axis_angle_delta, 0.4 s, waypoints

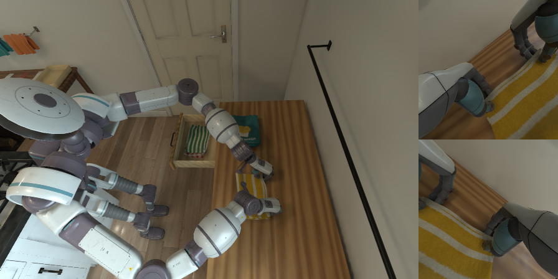R 910 -90 808, 0 1 -100, 99 12 0, 16, tips 21 40 153, 30 76 154, 6 76 154. L 895 97 806, 1 0 -100, -99 13 -1, 18, tips 21 -39 153, 30 -77 154, 6 -78 154. Base. Camera 764 -411 1886, -14 57 -81, 99 8 -12

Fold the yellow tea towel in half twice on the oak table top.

right position: 0.1 0.0 0.0; rotation: 0.46 -0.89 0.01 0.4; gripper: 4.2; thumb: 0.0 -1.3 0.0; index: 0.0 1.3 0.1; middle: 0.0 1.3 0.0
left position: 0.1 0.0 -0.1; rotation: 0.44 -0.90 0.07 0.3; gripper: 4.4; thumb: 0.1 1.5 0.0; index: 0.0 -1.1 0.0; middle: 0.0 -1.1 0.0
base: 0.0 0.0 0.0
